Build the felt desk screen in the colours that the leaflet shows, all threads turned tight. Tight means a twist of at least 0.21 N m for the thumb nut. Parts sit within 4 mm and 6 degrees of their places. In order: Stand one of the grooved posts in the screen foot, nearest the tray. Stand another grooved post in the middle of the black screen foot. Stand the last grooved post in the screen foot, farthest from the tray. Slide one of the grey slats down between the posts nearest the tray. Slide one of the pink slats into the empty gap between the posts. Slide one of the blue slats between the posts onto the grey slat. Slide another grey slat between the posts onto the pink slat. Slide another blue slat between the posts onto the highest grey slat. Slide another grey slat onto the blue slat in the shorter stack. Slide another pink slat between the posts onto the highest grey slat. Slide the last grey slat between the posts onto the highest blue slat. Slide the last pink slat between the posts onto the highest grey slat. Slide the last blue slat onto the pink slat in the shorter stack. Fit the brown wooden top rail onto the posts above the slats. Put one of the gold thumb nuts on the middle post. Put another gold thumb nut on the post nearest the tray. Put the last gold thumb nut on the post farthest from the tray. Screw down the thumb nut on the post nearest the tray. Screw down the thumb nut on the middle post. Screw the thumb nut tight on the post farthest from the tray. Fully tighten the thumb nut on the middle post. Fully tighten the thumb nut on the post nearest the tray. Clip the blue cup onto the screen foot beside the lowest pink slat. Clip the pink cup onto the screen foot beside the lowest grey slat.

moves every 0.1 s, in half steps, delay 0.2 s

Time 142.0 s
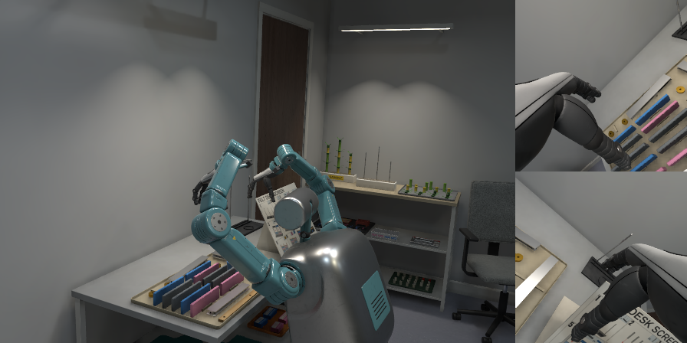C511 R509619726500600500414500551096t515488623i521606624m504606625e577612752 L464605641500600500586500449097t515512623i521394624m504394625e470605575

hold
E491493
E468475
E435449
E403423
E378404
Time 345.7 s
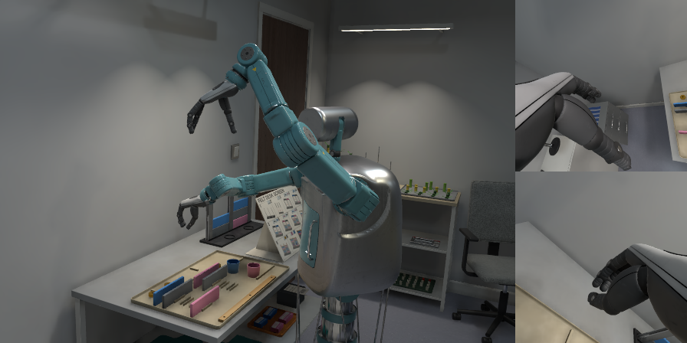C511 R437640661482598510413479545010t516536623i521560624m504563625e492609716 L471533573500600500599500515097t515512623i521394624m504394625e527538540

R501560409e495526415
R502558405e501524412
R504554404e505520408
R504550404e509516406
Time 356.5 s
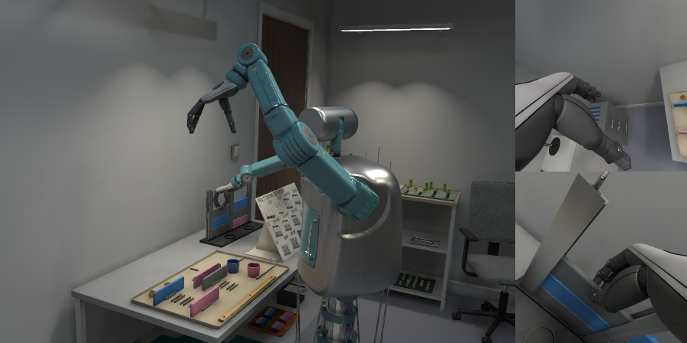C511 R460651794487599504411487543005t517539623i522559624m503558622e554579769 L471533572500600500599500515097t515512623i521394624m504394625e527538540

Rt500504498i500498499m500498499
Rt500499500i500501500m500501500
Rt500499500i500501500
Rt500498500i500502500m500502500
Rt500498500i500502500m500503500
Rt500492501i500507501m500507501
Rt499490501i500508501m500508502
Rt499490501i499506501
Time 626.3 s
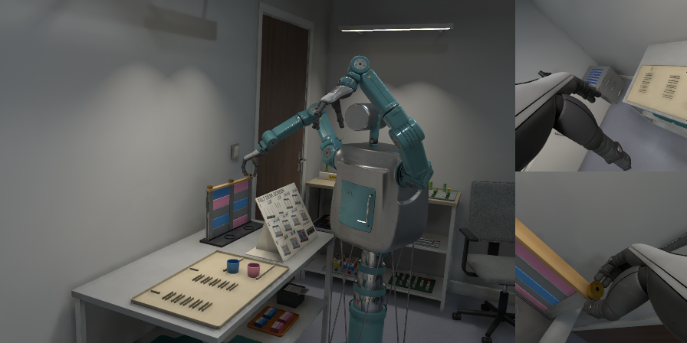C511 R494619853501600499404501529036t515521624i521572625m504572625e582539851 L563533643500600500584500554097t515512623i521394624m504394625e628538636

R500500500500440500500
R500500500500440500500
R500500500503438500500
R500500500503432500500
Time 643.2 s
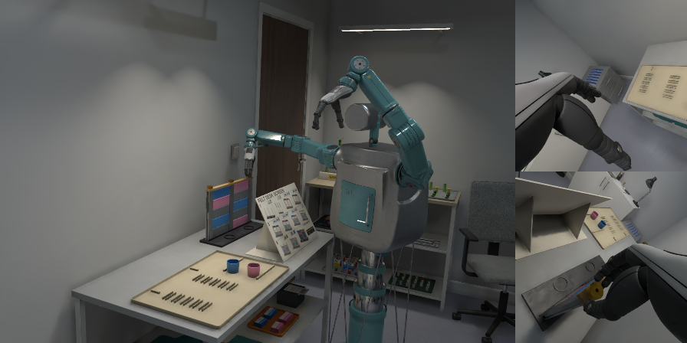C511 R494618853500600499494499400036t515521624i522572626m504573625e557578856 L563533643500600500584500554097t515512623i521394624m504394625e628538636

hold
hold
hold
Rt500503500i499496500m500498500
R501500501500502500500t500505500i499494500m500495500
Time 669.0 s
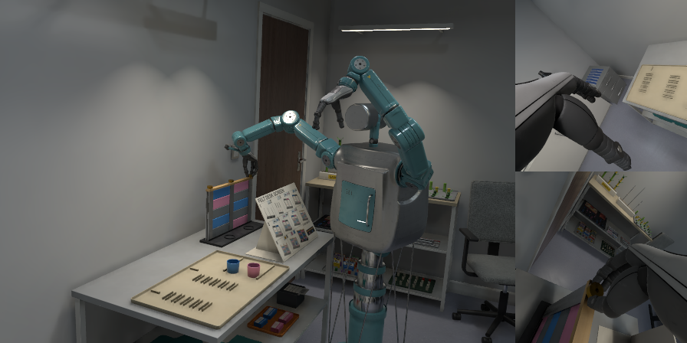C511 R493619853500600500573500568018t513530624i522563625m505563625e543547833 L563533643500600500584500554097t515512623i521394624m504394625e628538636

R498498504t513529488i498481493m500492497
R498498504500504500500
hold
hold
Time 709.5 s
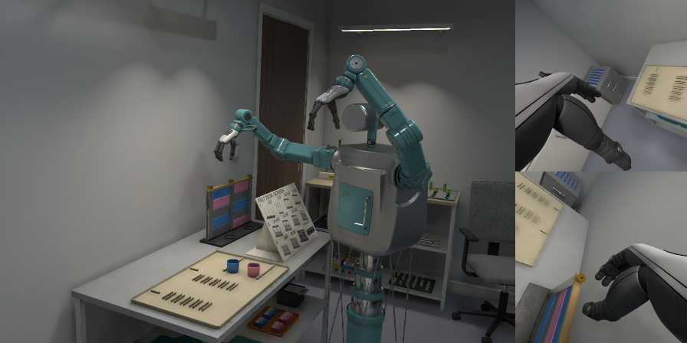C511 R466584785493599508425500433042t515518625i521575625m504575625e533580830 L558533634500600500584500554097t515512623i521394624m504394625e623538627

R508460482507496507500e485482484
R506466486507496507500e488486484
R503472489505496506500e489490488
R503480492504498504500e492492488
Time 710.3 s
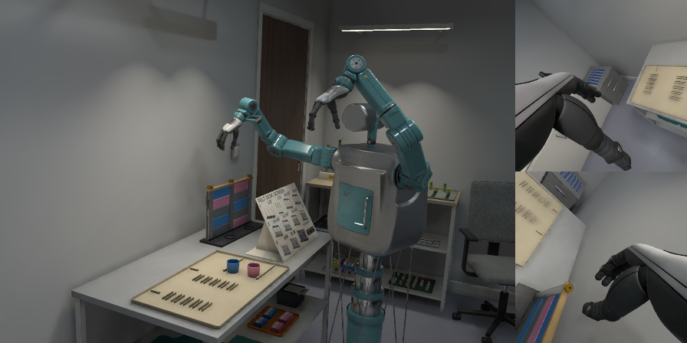C511 R468573781486598515428500431042t515518625i521575625m504575625e529575825 L558533634500600500584500554097t515512623i521394624m504394625e623538627

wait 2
R499500496500498500500 B500500498
R497500494 B501501496
R496500490500498500500 B502502494
R495500486500496500500 B502502493
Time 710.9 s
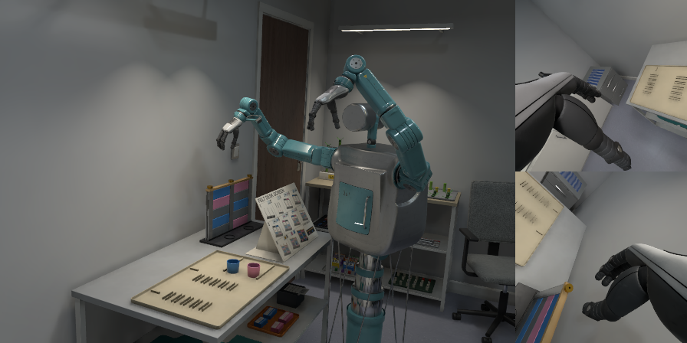C511 R468573781486598515428500430042t515518625i521575625m504575625e529575825 L557533634500600500584500554097t515512623i521394624m504394625e622538626

R495500483500496500500 B502502491
R496500482500496500500 B503503489
R493500479500494500500 B503503486
R493502473500494500500 B504504485
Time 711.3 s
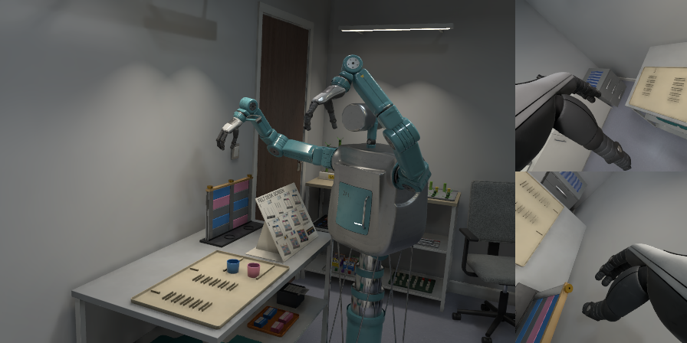C511 R468573781486598515428500430042t515518625i521575625m504575625e530575824 L554533635500600500586500551097t515512623i521394624m504394625e619538625

R492502472500494500500 B504504484
R491500469500492500500 B504504482
R492500468500492500500 B505505481
R493500466500492500500 B505505480
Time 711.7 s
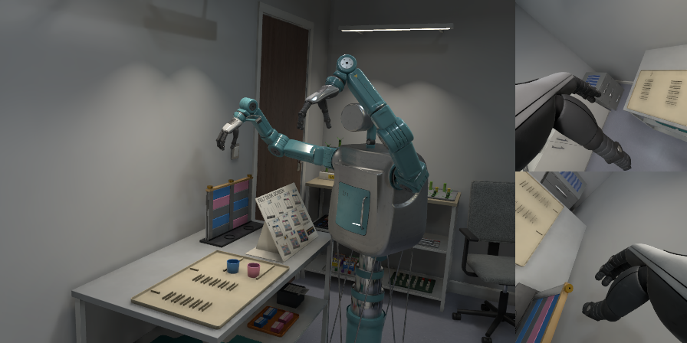C511 R467573781486598515428500430042t515518625i521575625m504575625e531575823 L548533637500600500589500546097t515512623i521394624m504394625e613538624

R491500462500492500500 B505505479
R490500462500490500500 B506505478
R490500463500490500500e487490481 B506506478
R489500460500490500500 B506506477
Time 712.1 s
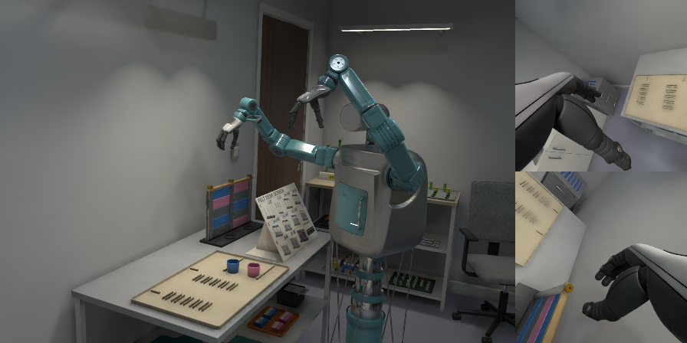C511 R468574781486598515428500430042t515518625i521575625m504575625e532574822 L540533640500600500592500540097t515512623i521394624m504394625e605538622

R489498459500490500500 B506506476
R490498460499490502500 B506506476
R489500460499490502500 B506505477
R490500462500490500500 B506505477
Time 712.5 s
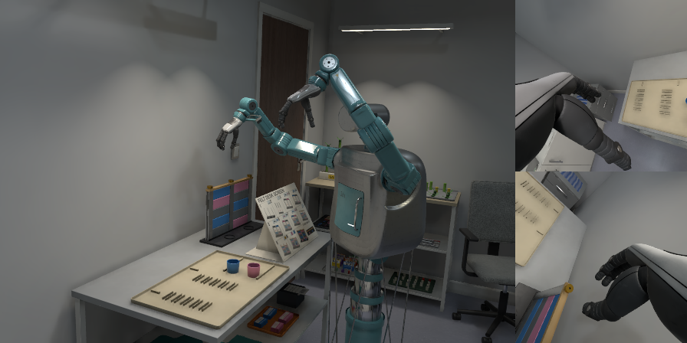C511 R467573781486598515428500430042t515518625i521575625m504575625e535573820 L534533642500600500594500534097t515512623i521394624m504394625e595538621

R490500462500490500500 B506506477
R490500460500492500500 B505506477
R491500461500492500500 B505505478
R493500465500492500500 B505505480
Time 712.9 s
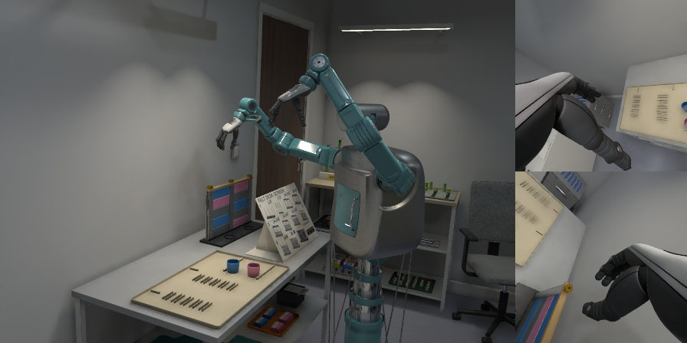C511 R467573781486598515428500430042t515518625i521575625m504575625e536572819 L526533646500600500596500527097t515512623i521394624m504394625e586538621

R491502467500492500500 B505505481
R491500467500492500500 B505505481
R491500470500492500500 B505504482
R493500474500492500500 B504504484
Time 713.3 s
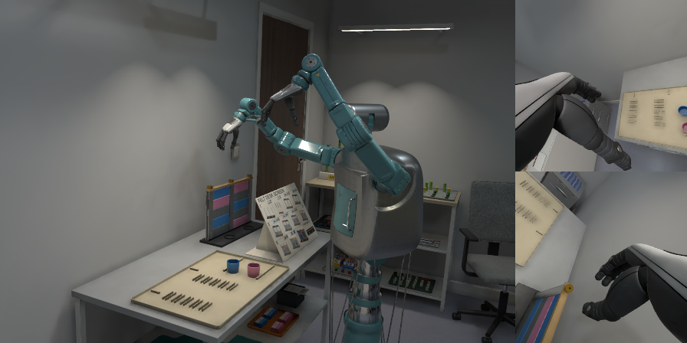C511 R467574781486598515428500431042t515518625i521575625m504575625e538571817 L520533650500600500598500521097t515512623i521394624m504394625e579538621

R494500477500494500500 B503504486
R495500478500496500500 B503503488
R496500480500496500500 B503502489
R495500487500496500500 B502502491
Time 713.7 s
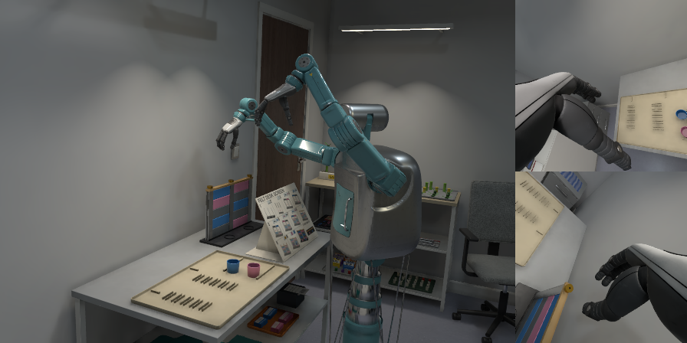C511 R468573780486598515428500430042t515518625i521575625m504575625e539571815 L516533653500600500599500517097t515512623i521394624m504394625e573538621

R496500489 B502502493
R498500490500498500500 B501502495
R499500493500498500500 B501501497
hold
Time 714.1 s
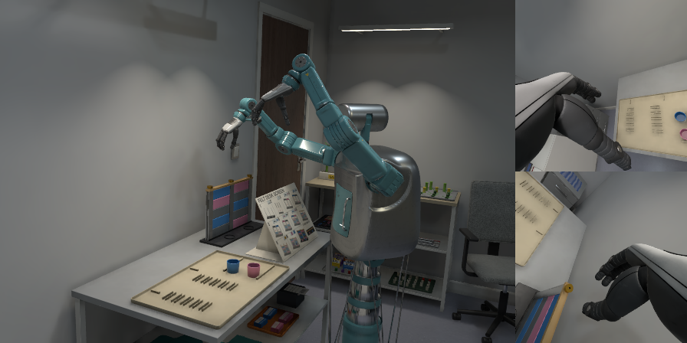C511 R467574780486598515428500430042t515518625i521575625m504575625e539571815 L514533655500600500599500515097t515512623i521394624m504394625e570538621

hold
hold
hold
E502501
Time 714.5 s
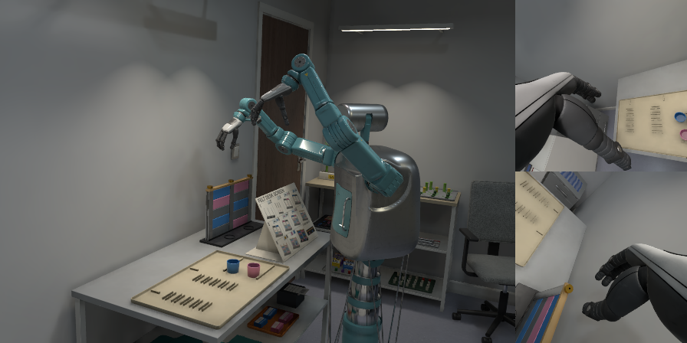C511 R467574780486598515428500430042t515518625i521575625m504575625e539571815 L513533655500600500599500515097t515512623i521394624m504394625e570538622

E518503
E547508
E581513
E606517
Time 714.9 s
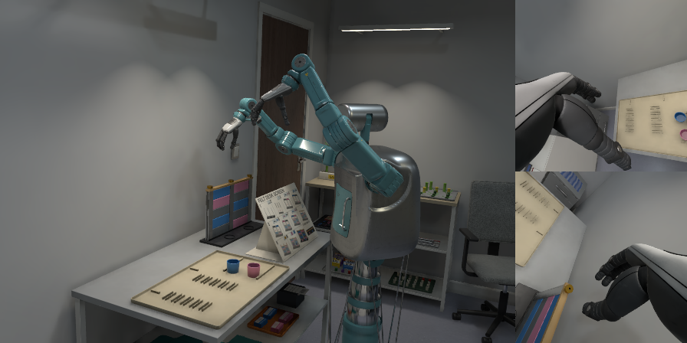C511 R467574781486598515428500430042t515518625i521575625m504575625e539571815 L513533655500600500599500515097t515512623i521394624m504394625e570538622

E615519
E606517
E580513
hold
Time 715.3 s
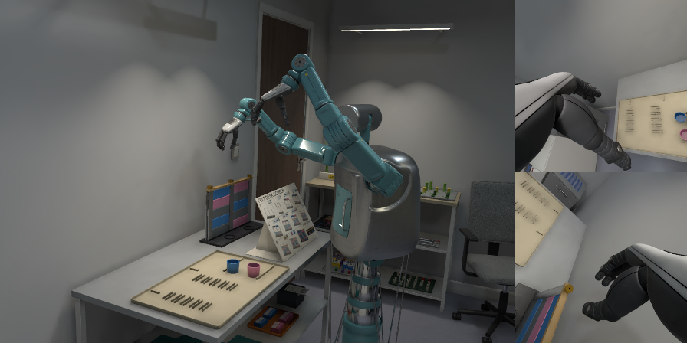C511 R467574780486598515428500430042t515518625i521575625m504575625e539571815 L513533655500600500599500515097t515512623i521394624m504394625e570538622

hold
hold
hold
hold
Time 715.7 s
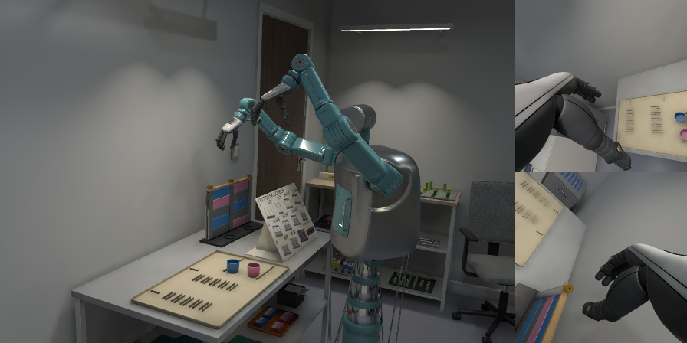C511 R467574780486598515428500430042t515518625i521575625m504575625e539571815 L513533655500600500599500515097t515512623i521394624m504394625e570538622

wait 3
Re507486510
Re516474514 Le502498499
Re520470517
Re515472512
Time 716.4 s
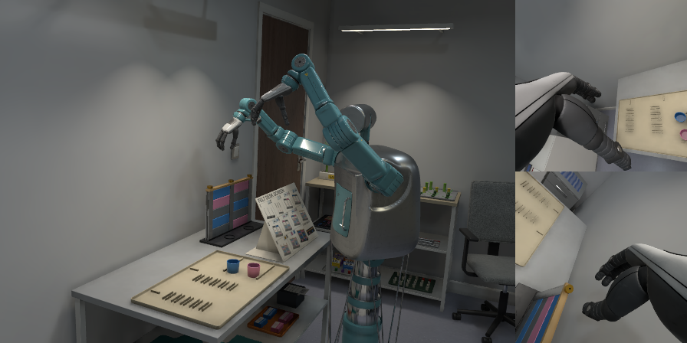C511 R467574780486598515428500430042t515518625i521575625m504575625e541568816 L513533655500600500599500515097t515512623i521394624m504394625e570538621

Re517472512
Re516470510
Re515474508
Re517474507
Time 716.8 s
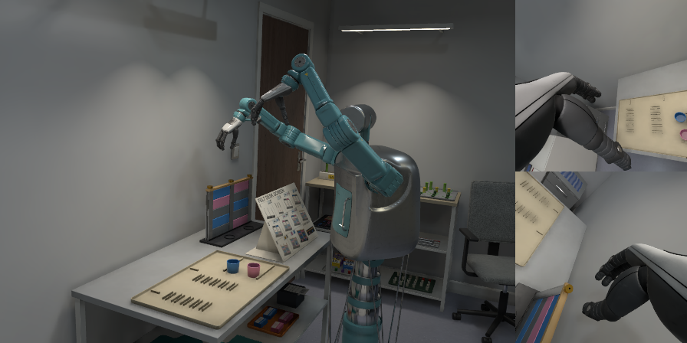C511 R467573781486598515428500430042t515518625i521575625m504575625e544562819 L513533655500600500599500515097t515512623i521394624m504394625e570538621

hold
hold
hold
R502510490t500497500i500503500m500503500
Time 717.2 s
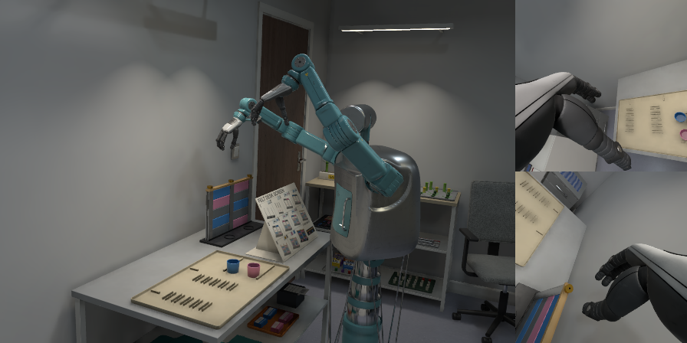C511 R467574780486598515428500430042t515518625i521575625m504575625e546558820 L513533655500600500599500515097t515512623i521394624m504394625e570538621

R504522476500502500500t500492500i500508500m500509500
R505542457500506500500t500488500i500512500m500512500
R509558442500508500500m500510500
R511570429500508500500
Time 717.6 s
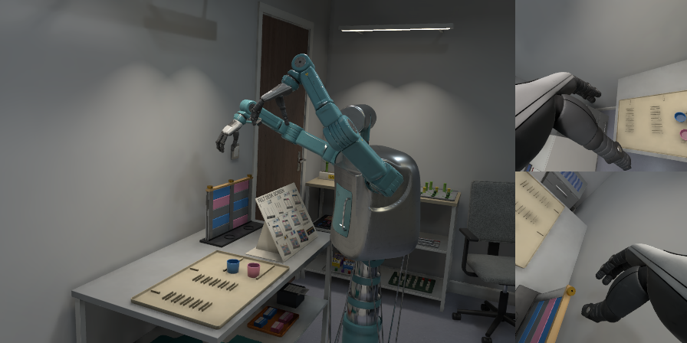C511 R468580774486598516426500432059t515510625i521584625m504584625e546560820 L513533655500600500599500515097t515512623i521394624m504394625e570538621

R513576424500508500500e489514492
R513578419500508500500
R513578419500508500500
R515578419500508500500
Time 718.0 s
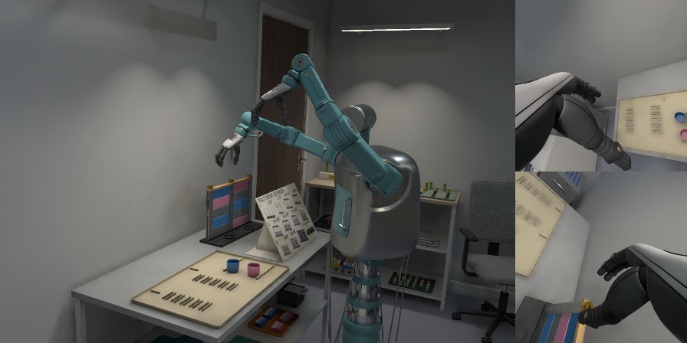C511 R471596758487598517422501437066t515506625i521587625m504588625e543564818 L513533655500600500599500515097t515512623i521394624m504394625e570538621

R513578419498508501500
R513578419498508501500
R513580419500508500500e470516450
R513578419500508500500
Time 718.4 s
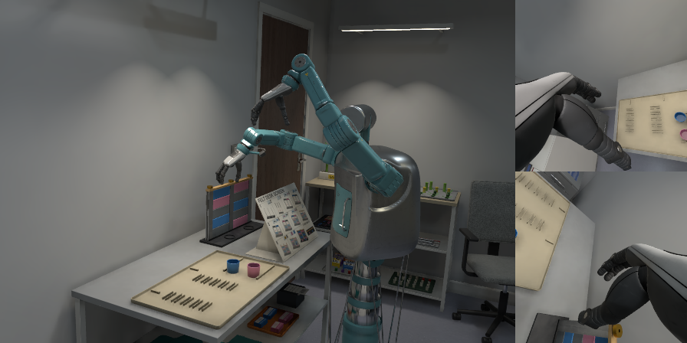C511 R474613740488598517419500442067t515506625i521587625m504588625e537568810 L513533655500600500599500515097t515512623i521394624m504394625e570538621

R513578419500508500500
R514580421500510500500
R512578422498510501500
R511578420498508501500
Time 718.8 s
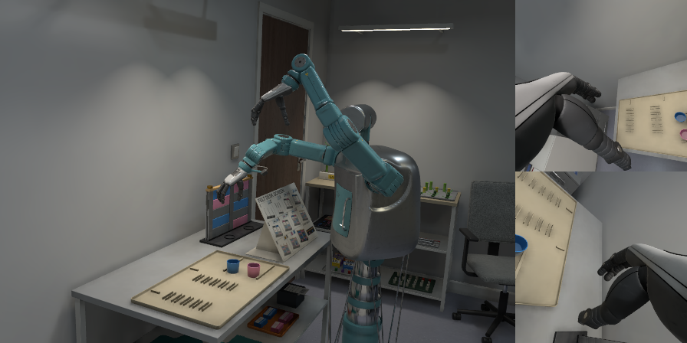C511 R477630723489598518415501447067t515506625i521587625m504588625e531573797 L513533655500600500599500515097t515512623i521394624m504394625e570538621

R513578419500508500500e484538419
R515578419500508500500e489538416
R513578419498508501500e495544415
R513578419498508501500e502550411
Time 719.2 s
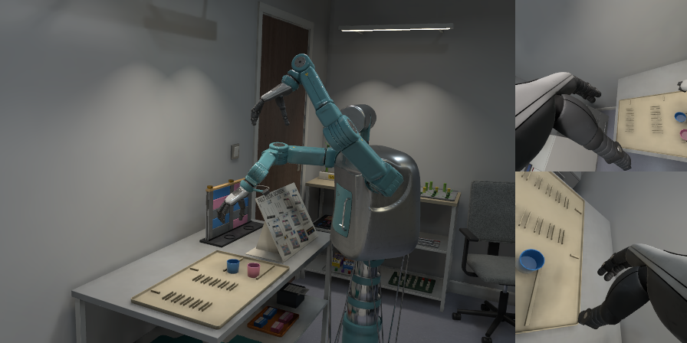C511 R480646706491598519412501453067t515506625i521587625m504588625e527582780 L513533655500600500599500515097t515512623i521394624m504394625e570538621

R512576422500508500500e511552410
R512574427501508502500e519550412
R511566436499506503500e523554426
R507552461e520554456
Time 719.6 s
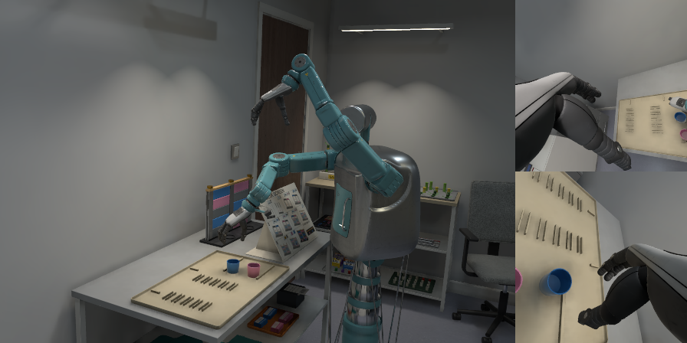C511 R482663690492598519409500458067t515506625i521587625m504588625e529593760 L513533655500600500599500515097t515512623i521394624m504394625e570538621

R504538485500502500500e515546481
R501520497
hold
R498500501
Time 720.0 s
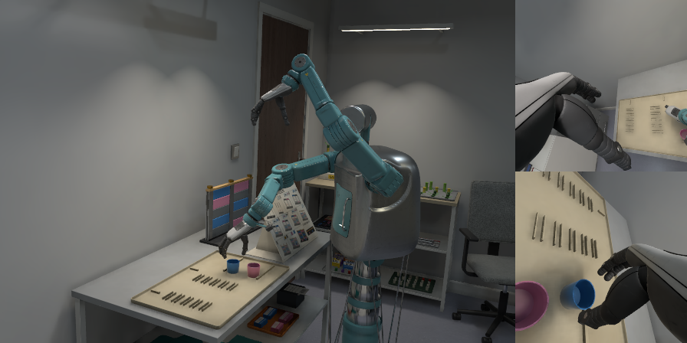C511 R483669686492598519409501459067t515506625i521587625m504588625e533602754 L513533655500600500599500515097t515512623i521394624m504394625e570538621

hold
R498502501
R498512501
R496522500e509522500
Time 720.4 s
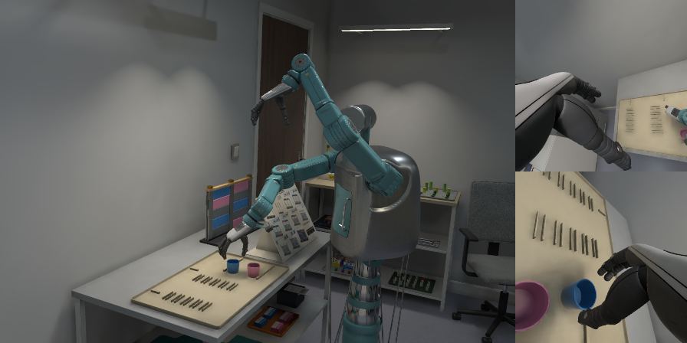C511 R483669686492598519409500459067t515506625i521587625m504588625e533602754 L513533655500600500599500515097t515512623i521394624m504394625e570538621

R496530500498498501500e512534501
R498534501e513536498
R500532500e513530495
R502528499e512524492
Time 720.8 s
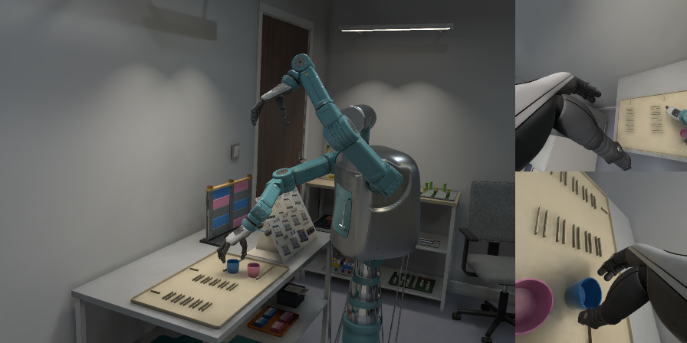C511 R482675686491598519409500459067t515506625i521587625m504588625e535608753 L513533655500600500599500515097t515512623i521394624m504394625e570538621

R502516499e507514496
R500506500
hold
hold
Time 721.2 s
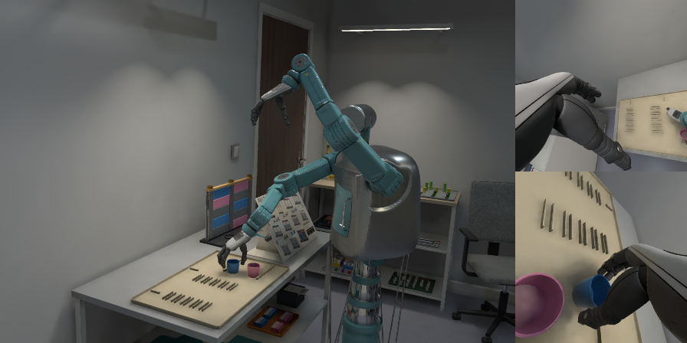C511 R482679686491598519409500459067t515506625i521587625m504588625e536611753 L513533655500600500599500515097t515512623i521394624m504394625e570538621

Rt501507500i500493500m500494500
Rt501511501i501495501m499496501
Rt501511500i502493500m499494499
Rt501511500i502493500m499493499
Rt501511500i502492500m500493499
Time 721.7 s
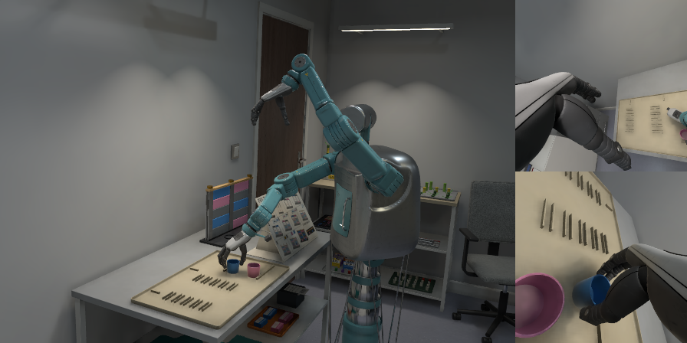C511 R482679686491598518409500459051t516516625i522581626m503582625e536611753 L513533655500600500599500515097t515512623i521394624m504394625e570538621

Rt501511499i501493499m500493498
Rt500511499i501493499m501493498
Rt499512499i500493499
Rt498512499i500493499
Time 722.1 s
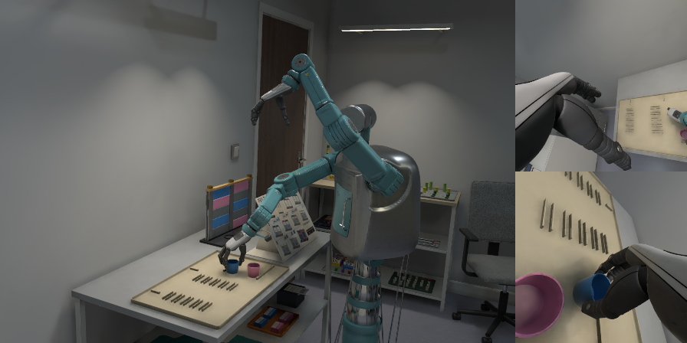C511 R482679686491598518409500459043t516519625i525577625m503577624e536611753 L513533655500600500599500515097t515512623i521394624m504394625e570538621

Ri499493499
hold
Rt500512498m500494499
R500498500
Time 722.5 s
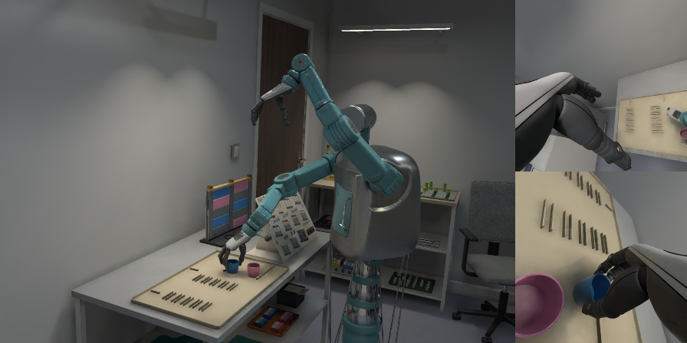C511 R482679686491598518409500459043t515519626i525577625m504577624e536611753 L513533655500600500599500515097t515512623i521394624m504394625e570538621

R500486500
R498468501
R497442504
R496420511
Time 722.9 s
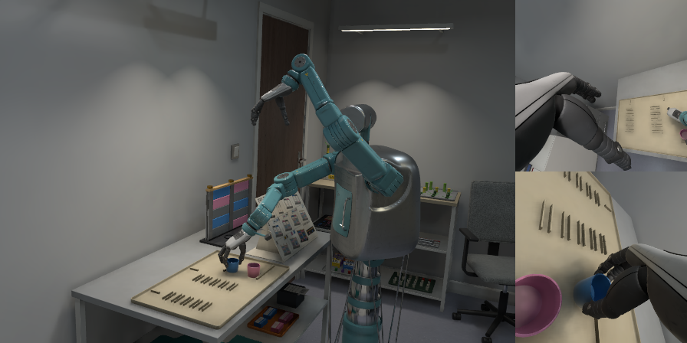C511 R482674686491598518409500459043t515519626i525577625m503577624e535609754 L513533655500600500599500515097t515512623i521394624m504394625e570538621

R491406527500498500500
R483402542500494500500e471448555
R478404554502492499500e476444564
R477408561502492499500e481448565
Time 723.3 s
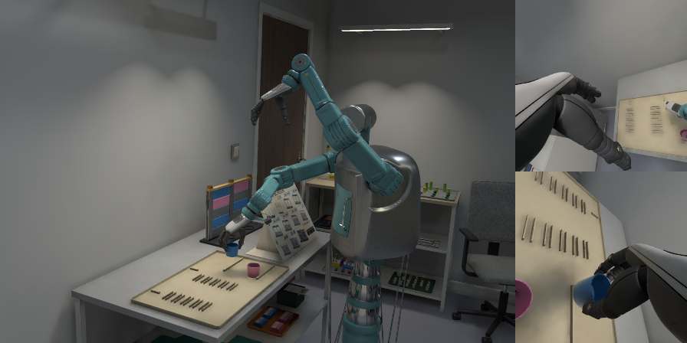C511 R480657692490598518410499457043t515519626i525577625m503577624e530601763 L513533655500600500599500515097t515512623i521394624m504394625e570538621

R480412566499494498500e488454569
R480416571499492498500
R485422577500492500500
R491430585502492499500
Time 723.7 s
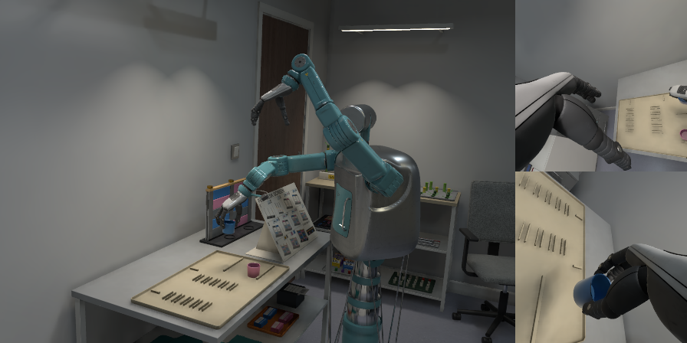C511 R475636707490598517413499451043t515519626i525577625m503577624e528590778 L513533655500600500599500515097t515512623i521394624m504394625e570538621

R498440595502492499500
R506450600500490500500e522476597
R514462603500490500500e530480599
R518472607499490498500e538488597
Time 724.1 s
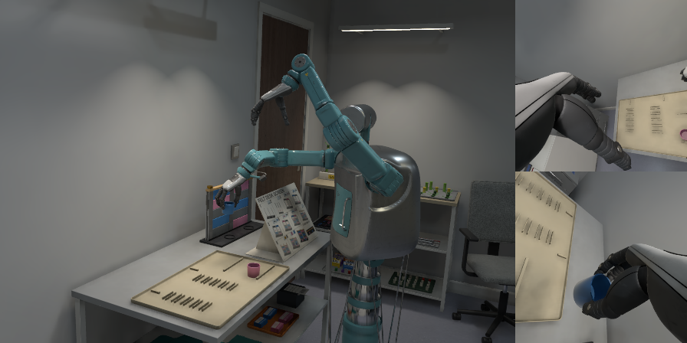C511 R475625725488598517416499446043t515519626i525577625m503577624e530585797 L513533655500600500599500515097t515512623i521394624m504394625e570538621

R521478608501490497500e545494594
R521480608502492499500e551494588
R523480607500492500500e562494588
R523482609499490498500
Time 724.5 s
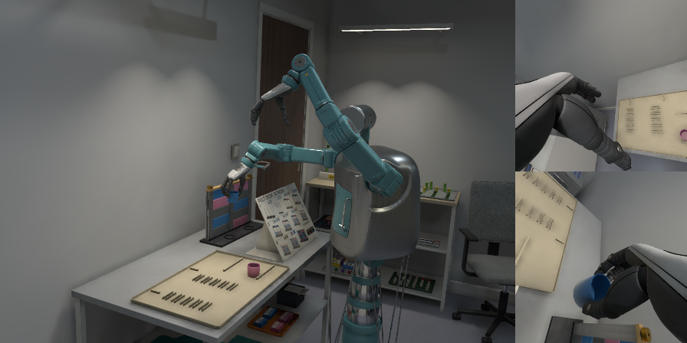C511 R479619748487598516420499440043t515519626i525577625m503577624e540583818 L513533655500600500599500515097t515512623i521394624m504394625e570538622

R523482609501490497500
R523484609502492499500
R521480608500492500500
R523480607500490500500
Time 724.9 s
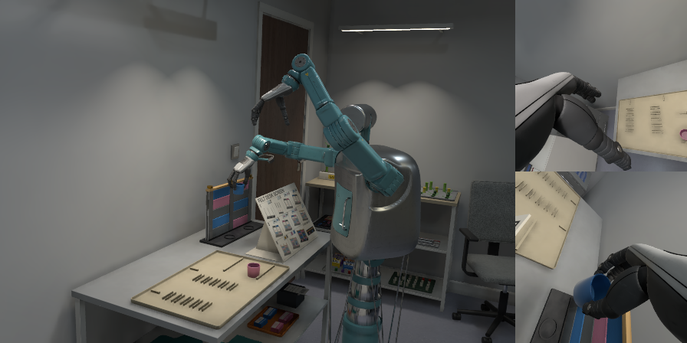C511 R484615771486598515424499435043t515519626i525577625m503577624e555582834 L513533655500600500599500515097t515512623i521394624m504394625e570538621

R523480609500490500500
R523482609502492499500
R523482607501492497500
R523482607499490498500
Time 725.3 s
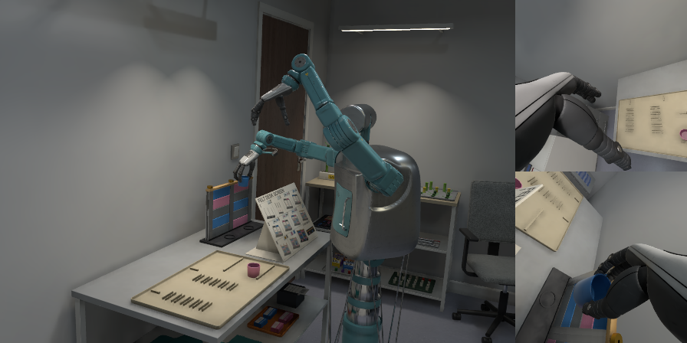C511 R489611794485598514429499430043t515519626i525577625m503577624e570581843 L513533655500600500599500515097t515512623i521394624m504394625e570538621

R521484608500490500500
R522494605502490499500
R518524585502492499500
R512558559
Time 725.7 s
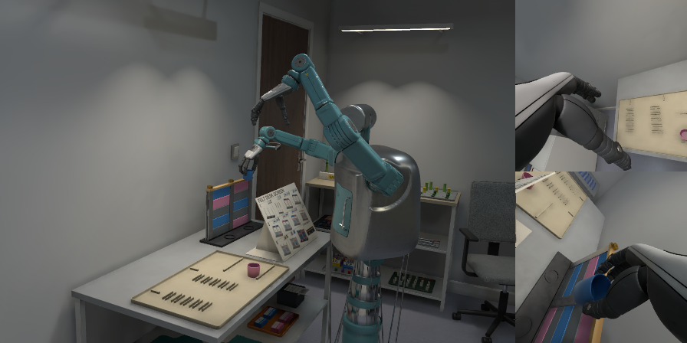C511 R494608817484598513434500425043t515519626i525577625m503577624e581580848 L513533655500600500599500515097t515512623i521394624m504394625e570538621

R506586530
R502602513
R501604502
R500594500
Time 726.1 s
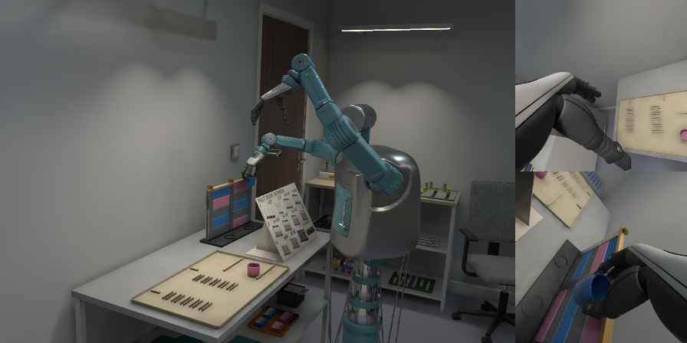C511 R496628826484598513435500424043t515519626i525577625m503577624e587581849 L513533655500600500599500515097t515512623i521394624m504394625e570538621

R500568500500498500500
R500544500
R500520500
hold
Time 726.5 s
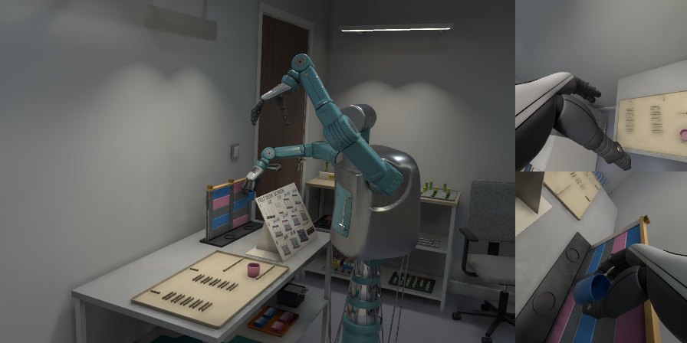C511 R496641826484598513436500423043t515519626i525577625m503577624e586583849 L513533655500600500599500515097t515512623i521394624m504394625e570538621

hold
R500500500
hold
R500508500
R500518500
R500538500
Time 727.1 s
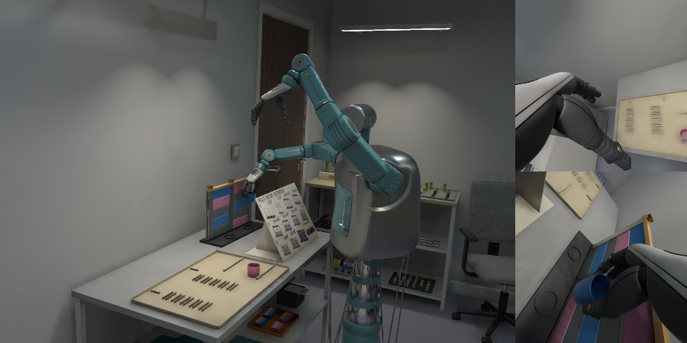C511 R496641826484598513436500423043t515519626i525577625m503577624e586583849 L513533655500600500599500515097t515512623i521394624m504394625e570538621

R501560497
R501576497
R502584499
R501584502
